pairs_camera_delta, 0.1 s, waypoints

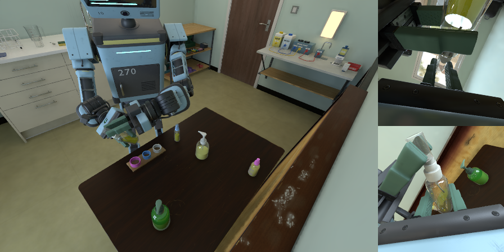R -213 47 624, 74 59 -32, -59 80 12, 33. L -253 13 563, -86 45 -25, 51 65 -56, 19. Base. Camera 1545, 4 -76 -65

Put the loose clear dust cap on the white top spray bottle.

R: position x=-6 y=-3 z=-10 rotation rx=-0.8 ry=+0.6 rz=+0.3 grip=-8 | L: position x=+1 y=+4 z=+1 rotation rx=+1.9 ry=+0.2 rz=-1.0 grip=-3 | base forward=+0 left=+0 turn_left=+0.0
